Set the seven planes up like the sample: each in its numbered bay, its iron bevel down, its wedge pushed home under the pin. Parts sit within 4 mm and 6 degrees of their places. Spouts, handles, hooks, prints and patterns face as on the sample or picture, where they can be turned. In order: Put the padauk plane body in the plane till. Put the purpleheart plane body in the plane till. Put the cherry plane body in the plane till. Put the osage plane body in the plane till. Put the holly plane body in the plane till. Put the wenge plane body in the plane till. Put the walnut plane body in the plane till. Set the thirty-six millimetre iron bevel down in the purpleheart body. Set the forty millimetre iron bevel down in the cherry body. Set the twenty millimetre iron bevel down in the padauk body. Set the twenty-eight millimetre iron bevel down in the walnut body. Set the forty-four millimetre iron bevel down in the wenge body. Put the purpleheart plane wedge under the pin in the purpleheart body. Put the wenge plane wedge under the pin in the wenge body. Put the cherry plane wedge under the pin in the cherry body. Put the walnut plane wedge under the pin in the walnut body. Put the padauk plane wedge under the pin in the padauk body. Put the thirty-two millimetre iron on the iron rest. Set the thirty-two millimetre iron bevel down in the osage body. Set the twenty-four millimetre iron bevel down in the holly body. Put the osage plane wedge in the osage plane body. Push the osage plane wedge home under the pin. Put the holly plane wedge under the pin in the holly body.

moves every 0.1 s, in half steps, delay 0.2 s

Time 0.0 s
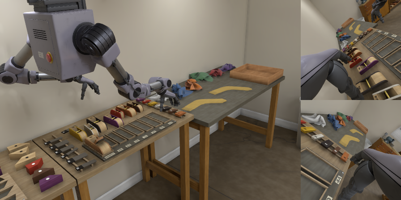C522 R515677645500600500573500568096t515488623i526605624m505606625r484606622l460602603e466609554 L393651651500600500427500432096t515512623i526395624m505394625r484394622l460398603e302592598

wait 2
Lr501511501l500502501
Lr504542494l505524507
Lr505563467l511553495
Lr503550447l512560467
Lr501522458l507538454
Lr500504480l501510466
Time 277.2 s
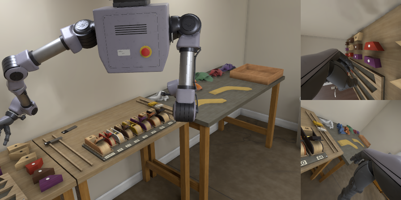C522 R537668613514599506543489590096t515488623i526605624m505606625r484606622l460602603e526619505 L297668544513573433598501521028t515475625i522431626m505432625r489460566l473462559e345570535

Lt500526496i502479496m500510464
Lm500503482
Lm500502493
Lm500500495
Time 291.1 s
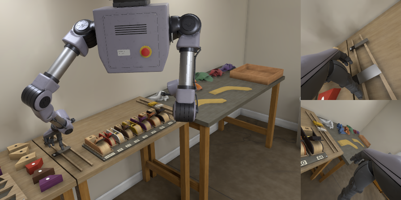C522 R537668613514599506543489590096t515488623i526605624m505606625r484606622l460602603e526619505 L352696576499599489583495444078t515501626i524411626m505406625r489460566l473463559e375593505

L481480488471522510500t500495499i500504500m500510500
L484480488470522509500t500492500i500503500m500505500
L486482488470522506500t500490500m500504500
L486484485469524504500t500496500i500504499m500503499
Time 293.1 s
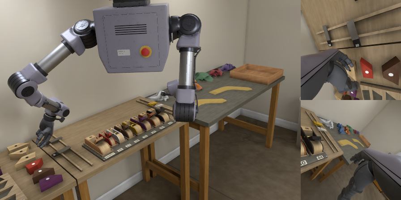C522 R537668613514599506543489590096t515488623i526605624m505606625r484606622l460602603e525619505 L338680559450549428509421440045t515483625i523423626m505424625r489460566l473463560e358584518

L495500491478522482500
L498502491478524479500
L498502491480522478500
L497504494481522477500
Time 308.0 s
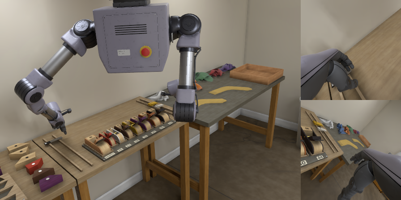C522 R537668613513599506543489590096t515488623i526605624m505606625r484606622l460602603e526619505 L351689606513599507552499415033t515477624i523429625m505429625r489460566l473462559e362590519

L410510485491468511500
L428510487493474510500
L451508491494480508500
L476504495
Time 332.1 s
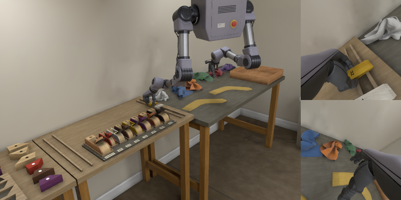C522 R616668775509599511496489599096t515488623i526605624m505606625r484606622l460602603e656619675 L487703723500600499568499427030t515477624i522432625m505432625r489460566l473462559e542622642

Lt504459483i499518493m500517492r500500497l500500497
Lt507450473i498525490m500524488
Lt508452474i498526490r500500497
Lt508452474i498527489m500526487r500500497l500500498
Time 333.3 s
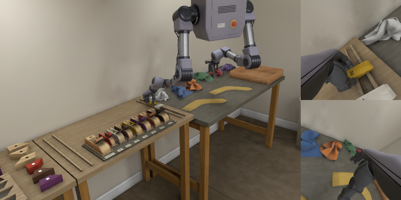C522 R616668775509599511496489599096t515488623i526605624m505606625r484606622l460602603e656619675 L487700723500600500569500428025t514473623i522433625m505433625r488459558l473461553e542622639

L489460432489470515500r500499499l500499499
L488466424489468515500
L486472423488468514500
L485476419487466515500
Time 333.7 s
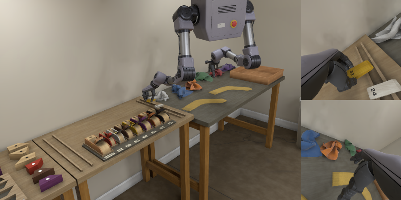C522 R616668775509599511496489599096t515488623i526605624m505606625r484606622l460602603e656619675 L484691713492600494580503440025t514473623i522433625m505433625r488458557l472460551e545619632

L485478419485466514500
L484480420484466512500
L482482421484468512500
L484484420484468512500
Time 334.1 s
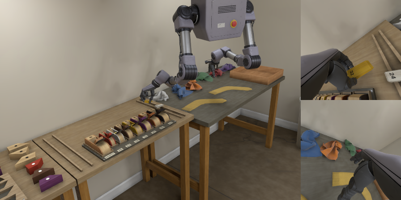C522 R616668775509599511496489599096t515488623i526605624m505606625r484606622l460602603e656619675 L481685695485597482592507462025t514473623i522433625m505433625r488458556l472460551e546614624

L484486420481466509500
L482486419481466509500
L482486421481468506500
L481488417480466505500
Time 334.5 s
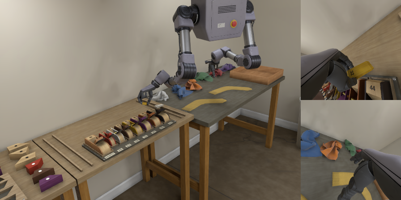C522 R616668775509599511496489599096t515488623i526605624m505606625r484606622l460602603e656619675 L477681674484592465598513488025t514473623i522433625m505433624r488458556l472460551e542610618

L480490418480466505500
L481492420480468505500
L481494417480468502500t510452473r500499500
L481496417480468502500
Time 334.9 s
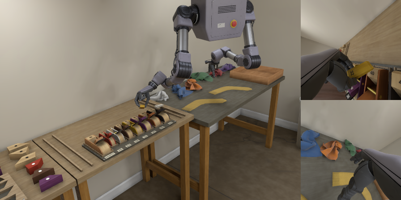C522 R616668775509599511496489599096t515488623i526605624m505606625r484606622l460602603e656619675 L473678655491586449598517511025t514473623i522433625m505433624r488458556l472460551e534607615

L481500417480466499500
L480502416479466498500
L477506418480468496500m500523489
L481512426483470496500
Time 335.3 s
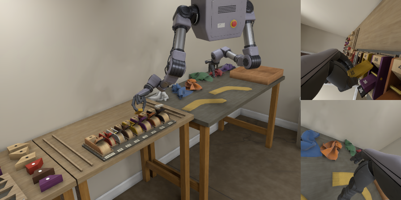C522 R616668775509599511496489599096t515488623i526605624m505606625r484606622l460602603e656619675 L470677639502579438593521529025t518474624i522433625m505435624r488457556l472460551e526603613

L486516443486476497500
L490516463490482498500
L497510481
L499502496499498499500t505451473
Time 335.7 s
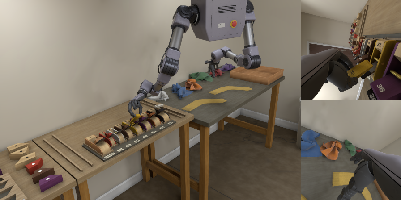C522 R616668775509599511496489599096t515488623i526605624m505606625r484606622l460602603e656619675 L466678623518570431586524546025t518474624i522433625m505435624r488457556l472460551e518601614

hold
hold
L500502500503510494500
L500504503506520489500
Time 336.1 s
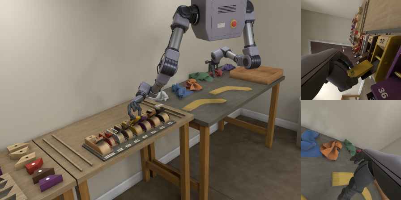C522 R616668775509599511496489599096t515488623i526605624m505606625r484606622l460602603e656619675 L465680620521568430584524549025t517474624i522433625m505434625r488457556l472460551e517602615

L500510503505516490500
L498514504
L501510507
L504502507501498499500
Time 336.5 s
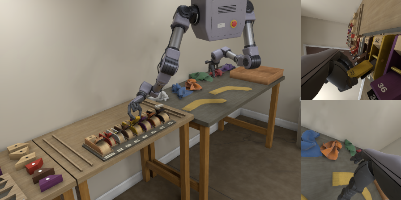C522 R616668775509599511496489599096t515488623i526605624m505606625r484606622l460602603e656619675 L465681621518569430589518541025t517474624i522433625m505434625r488457556l472460551e518601614

L497506503509488492500
L489514502516478485500
L480518502518474481500t505451473m500523488
L480522505518474481500
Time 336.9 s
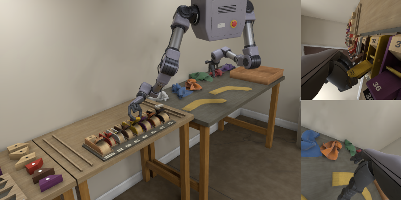C522 R616668775509599511496489599096t515488623i526605624m505606625r484606622l460602603e656619675 L465683622525571434587513547025t517474624i522433625m505434625r488457556l472460551e514600615

L483520508515480486500
L486518508509488492500
L487518509504496496500
L490518509
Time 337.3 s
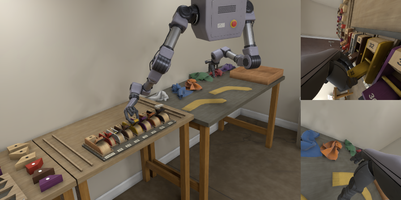C522 R616668775509599511496489599096t515488623i526605624m505606625r484606622l460602603e656619675 L462687623543574448579498561025t516474624i522433625m505434625r488457556l472460551e507598617

L491516511500500500500
L492514512
L494512511
L495510510
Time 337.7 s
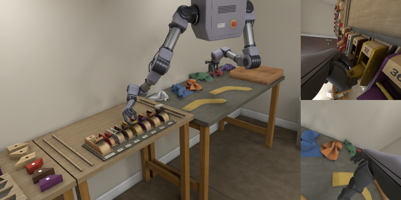C522 R616668775509599511496489599096t515488623i526605624m505606625r484606622l460602603e656619675 L460690624545573449578495563025t515474624i522434625m505434625r488457556l472460551e506601622

hold
hold
L498506504
L500502500
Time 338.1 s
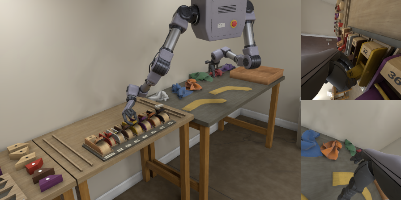C522 R616668775509599511496489599096t515488623i526605624m505606625r484606622l460602603e656619675 L460691625546573449577496563025t512474624i522434625m505434624r488457556l472460551e506603623

L503498497
L504496496
L504496496
hold
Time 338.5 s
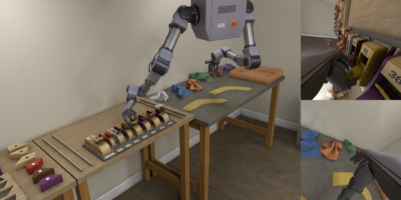C522 R616668775509599511496489599096t515488623i526605624m505606625r484606622l460602603e656619675 L460690625545574450578495563025t513474624i522433625m505434625r488457556l472460551e506601621

hold
hold
hold
hold
L500500497
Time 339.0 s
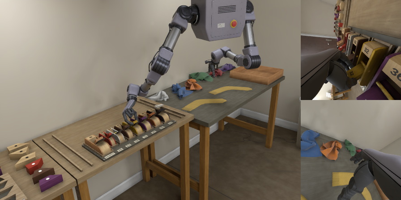C522 R616668775509599511496489599096t515488623i526605624m505606625r484606622l460602603e656619675 L460690624545574450578495563025t513474624i522433625m505434625r488457556l472460551e506601621

Lt507451473
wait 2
L506494492
L509488489
L506494495
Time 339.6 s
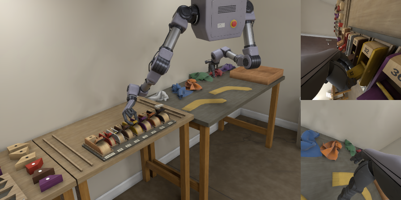C522 R616668775509599511496489599096t515488623i526605624m505606625r484606622l460602603e656619675 L461690624545574450578495563025t513474624i522433625m505434625r488457556l472460551e506600620

L498506504
L493512510
L492514512
L495510510
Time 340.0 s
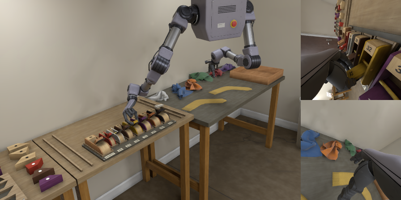C522 R616668775509599511496489599096t515488623i526605624m505606625r484606622l460602603e656619675 L461689623545574450578495563025t511474623i522433625m505434625r488457556l472460551e506599619

hold
hold
Lt504473491i499514496m500513495
Lt501500500i500501500m500501500
Lt500501500i500499500m500499500
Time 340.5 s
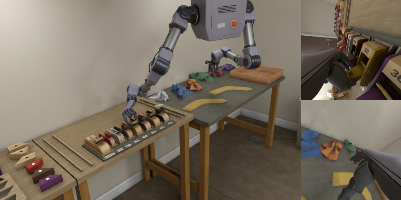C522 R616668775509599511496489599096t515488623i526605624m505606625r484606622l460602603e656619675 L460690624545573449578496563025t511474623i522433625m505434625r488457556l472460551e506601622

hold
L500502500i500499500m500499500
Lt500499500i500499500m500499500
Lt500503499i500495500m500495500
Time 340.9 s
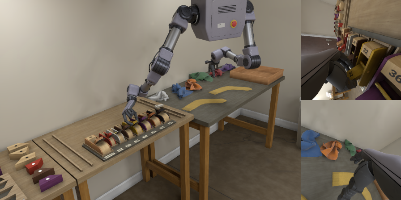C522 R616668775509599511496489599096t515488623i526605624m505606625r484606622l460602603e656619675 L460691625545574450578495563031t511477624i522431625m505432625r488457556l472460551e506602622

Lt502505500i501493500m500494500r500502504l500501504
Lt503504500i500495500r500501505
Lt503501501i500499500m500499500r500501505l500501504
Lt502499501i500502500r500501505l500501504
Lr500501505l500501504
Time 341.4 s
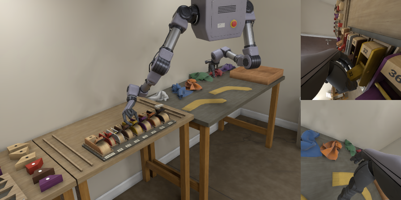C522 R616668775509599511496489599096t515488623i526605624m505606625r484606622l460602603e656619675 L460691625545574450578495563040t513481624i523425625m505426625r488458559l472461554e506602622

L504494496497498500500t501499500r500501504l500501504
L513480488494494500500t500499500
L519472482493490501500
L519472480493490501500
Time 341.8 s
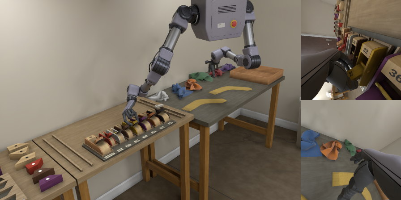C522 R616668775509599511496489599096t515488623i526605624m505606625r484606622l460602603e656619675 L461690624546573449577496564038t515480624i523427625m505427625r489459566l473462559e506600620

L515480486494492500500
hold
L500498500
L500500500
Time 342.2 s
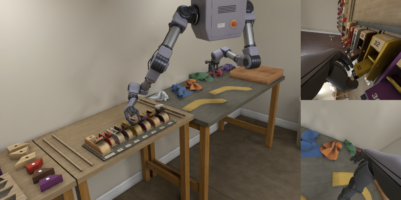C522 R616668775509599511496489599096t515488623i526605624m505606625r484606622l460602603e656619675 L464685620548571449573499568038t515479624i523427625m505427625r489460566l473462559e505597617

Lt500496500i500503500m500503500
Lt500495500i500505500m500504500
Lt500495500m500504500
Lt500496500i500505500m500504500
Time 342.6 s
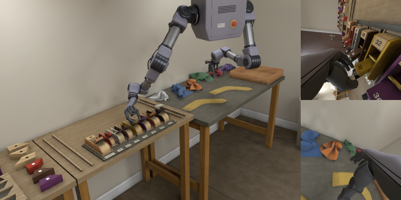C522 R616668775509599511496489599096t515488623i526605624m505606625r484606622l460602603e656619675 L465685620549571449573499568032t515476624i523430625m505429625r489460566l473462559e504596617

Lt500496500i500505500m500504500
Lt500496500i500505500m500504500
Lt500496500i500505500m500504500
Lt500496500i500505500m500504500
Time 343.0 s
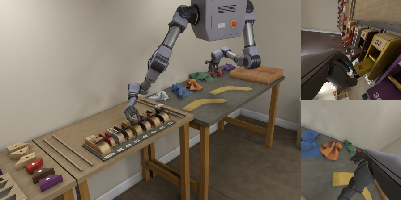C522 R616668775509599511496489599096t515488623i526605624m505606625r484606622l460602603e656619675 L464685620549571449573499568023t515472624i522435625m505434625r489460566l473462559e504596617

Lt500496500i500505500m500504500
Lt500495500i500505500m500504500
Lt500495500i500505500m500504500
Lt500495500i499505500m500504500
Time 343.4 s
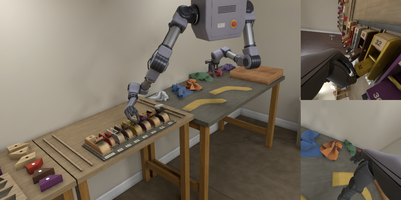C522 R616668775509599511496489599096t515488623i526605624m505606625r484606622l460602603e656619675 L464685620549571449573499568013t515467624i521441625m505439625r489460566l473462559e504596617

Lt500495500i499506500m500504500
Lt500495500m500504500
Lt500495500m500505500
Lm500505500
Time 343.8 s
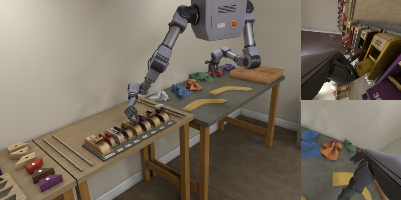C522 R616668775509599511496489599096t515488623i526605624m505606625r484606622l460602603e656619675 L464685620549571449573499568000t515461625i521448626m505444625r489460566l473462559e504596617

Lt501494498i500504498m500501499
Lt503478490i499512495m500508495r500500498l500500498
Lt502484494i499509497m500505497r500500497
Lt501495498i500504498m500501500r500500497l500500497
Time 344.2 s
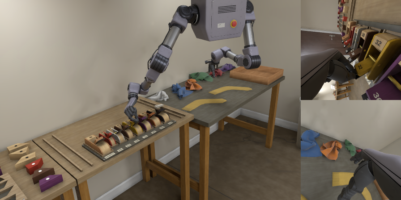C522 R616668775509599511496489599096t515488623i526605624m505606625r484606622l460602603e656619675 L465685620549571449573499568000t515457624i521448626m505448624r489460566l473462559e504596617

Lt501498499i500503499m500499501r500500497
L497504503r500500497l500500498
L494508505l500500498
L493512510r500499498l500499498
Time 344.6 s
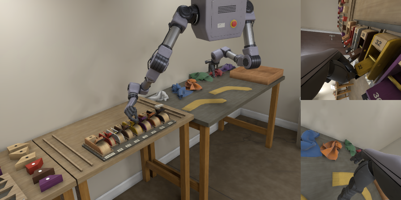C522 R616668775509599511496489599096t515488623i526605624m505606625r484606622l460602603e656619675 L464685621549571449573499568000t515457624i521447626m505448624r489460561l473462556e505597618

L491514511r500499499
L489518515
L489522518t501496499r500500501
L489522521t503477490i499510495m500508495l500500501
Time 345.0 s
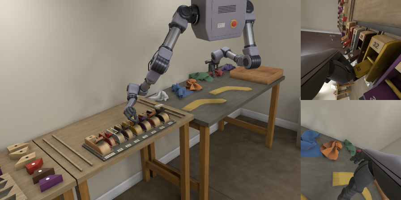C522 R616668775509599511496489599096t515488623i526605624m505606625r484606622l460602603e656619675 L463686621549570448573500569000t514459624i521450625m505448624r488459560l473461554e505599620

Lt507459476i499519490m500517489
L492522521t510451464i498525485m500521485r500499498l500500499
Lt511453466m500519487l500499498
Lr500499497
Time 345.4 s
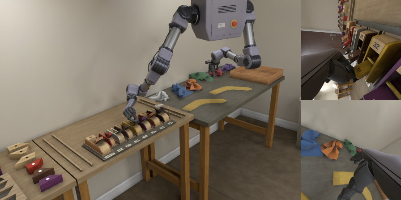C522 R616668774509599511496489599096t515488623i526605624m505606625r484606622l460602603e656619675 L462686621550569448572501569000t512456623i520452624m505451623r488459561l473461555e505601622

L492522527r500499497l500499498
L490524528
Ll500500498
Lt511455468
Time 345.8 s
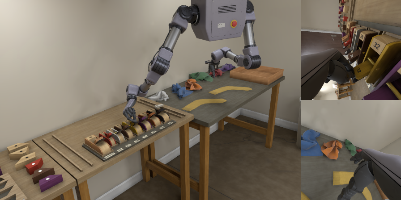C522 R616668774509599511496489599096t515488623i526605624m505606625r484606622l460602603e656619675 L462687620549569447572502569000t512454623i520454624m505450623r488457557l472460552e506601622

Li498521487
Lt511457469m500519487
Lt511458471i498520488m500519487
L495520527t511458470
L500510521m500520487
L507502513
L510492502t511459471m500520487
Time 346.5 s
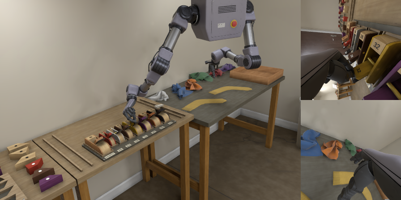C522 R616668774509599511496489599096t515488623i526605624m505606625r484606622l460602603e656619675 L462687620549569447572502569000t512454622i520454623m505449623r488457556l472460551e506601622

L510488496
hold
L503498497
hold
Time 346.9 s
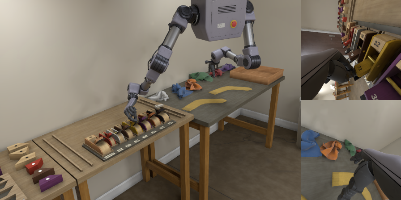C522 R616668775509599511496489599096t515488623i526605624m505606625r484606622l460602603e656619675 L464685621548571449573500568000t512453622i520453624m505449624r488457556l472460551e504596617

hold
Lt510462474i498520489m500518489r500500499l500499500
Lt509468479i499516491m500514491r500499498l500499498
Lt508475485i499512494m500510494r500499498
L497494503t507481489i499509496m500507496r500499498l500499498
L490480509t505487493i500506498m500503499r500499498l500499498
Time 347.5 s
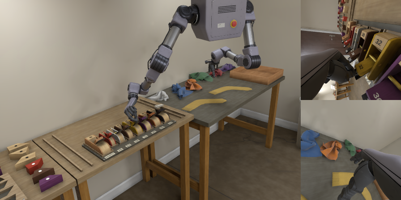C522 R616668775509599511496489599096t515488623i526605624m505606625r484606622l460602603e656619675 L465685620549571449573499568000t512453622i520452624m505449624r488457555l472459550e505596617

L484462515t504495497i500502500m500499501r500499498
L484442515t503502500i500499501m500496503r500499499l500500501
L488434511t502502499m500496502r500501503l500501503
L493444504i500499500r500501504l501502505
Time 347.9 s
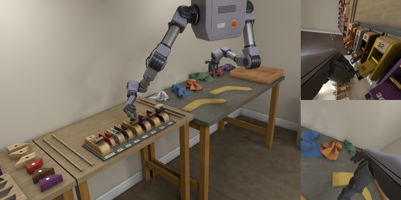C522 R616668775509599511496489599096t515488623i526605624m505606625r484606622l460602603e656619675 L463680622548571449573499568000t513455622i521449626m505448624r488456553l472458548e501593616

L500462500m500499500r500502505
L503482500m500501499r500501504l500501503
Lm500502499r500501503l500501502
hold
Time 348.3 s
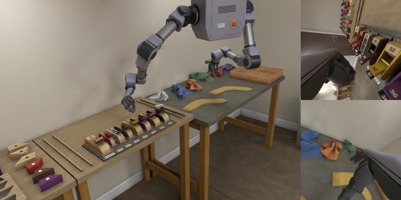C522 R616668775509599511496489599096t515488623i526605624m505606625r484606622l460602603e656619675 L461668623548571449573500568000t513459622i521450625m505444626r488458557l472460552e488575614

hold
Lm500501500l500500501 B500502502
B500509508
Lm500501500 B499516513
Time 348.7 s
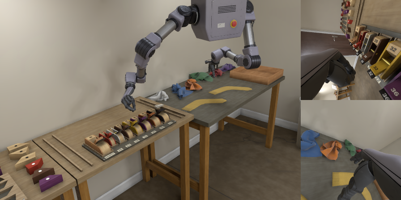C522 R616668775509599511496489599096t515488623i526605624m505606625r484606622l460602603e656619675 L461668624549571449573499568000t513459622i521451625m505446625r488459560l473461554e487574615

B499515512
hold
hold
Li500497501
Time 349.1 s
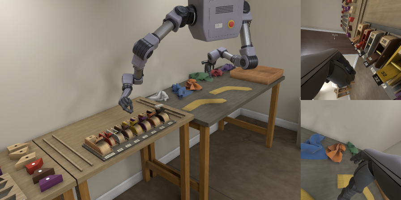C522 R607668773509599512493489599096t515488623i526605624m505606625r484606622l460602603e651619674 L458668616550571451571499571000t513459622i521451625m505447625r488459560l473461555e484574609

hold
hold
L509498519503510503500r500500501
L520496539507520507500t501504501i500495501m500496500r500500502l500501501
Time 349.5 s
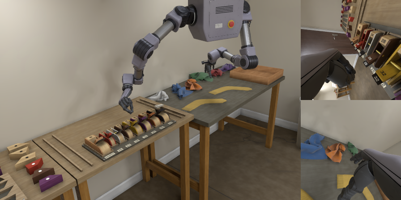C522 R608668773509599512493489599096t515488623i526605624m505606625r484606622l460602603e651619674 L458668617550571451571499571000t514459622i521448626m505447625r488459560l473461555e484574609

L529502555511526509500t501515502i501485502m500488501r500501504l500501503
L533510565514532509500t500522502i502479501m500482501r500501505l500501504
L535514571514534509500t500518501i502480500m500485500
L535516571514534509500i501489498l500500502
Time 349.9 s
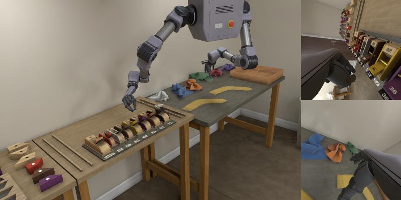C522 R608668773509599512493489599096t515488623i526605624m505606625r484606622l460602603e651619674 L462668626538576448581499558012t515467623i521441628m505440625r489459563l473462557e489578607

L534516572515534508500t500503500i500496498
L534518569517536506500i500500499
L532518568517536506500t500499500
L534518569517534504500
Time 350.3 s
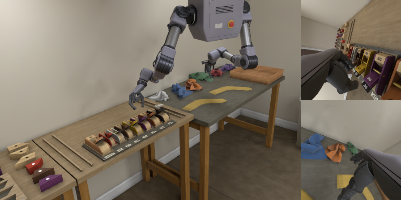C522 R608668773509599512493489599096t515488623i526605624m505606625r484606622l460602603e651619674 L469671642520584449594499535039t515481624i523426626m505428625r489460566l473462559e511596606

L535518571517536504500
L534520569518536502500
L532520568520536501500t500499501i500501499
L530520568518536499500
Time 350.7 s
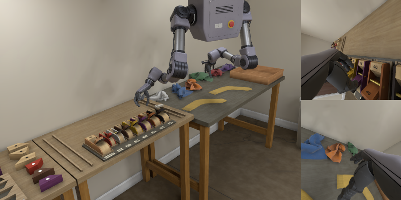C522 R608668773509599512493489599096t515488623i526605624m505606625r484606622l460602603e651619674 L476675658504590457600500509038t515480623i523426626m505428625r489460566l473462559e531606610

L532522568517536498500
L532522568517534498500
L531520566519534497500
L531520566519536494500
